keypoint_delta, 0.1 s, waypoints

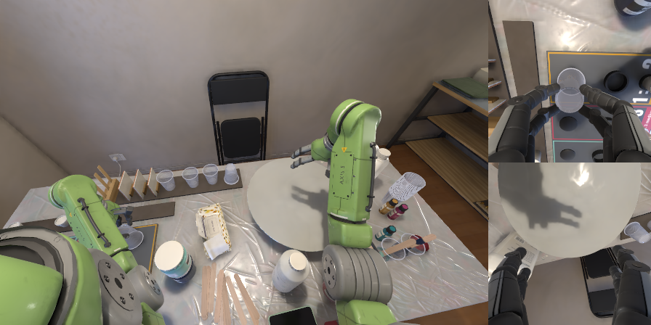R 243 477 413, 3 94 34, -99 -2 14, 126, tips 18 -74 147, 18 74 147, -18 74 147, -18 -74 147. L -433 658 256, 0 100 0, 16 0 -99, 28, tips 18 22 146, 18 -22 147, -18 -22 147, -18 22 146. Base. Camera 781, 0 75 66, 100 0 0

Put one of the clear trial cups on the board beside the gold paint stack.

R500500500 L500503500496500516501500486t500498499i500502499m500504500r500496500 B500500500
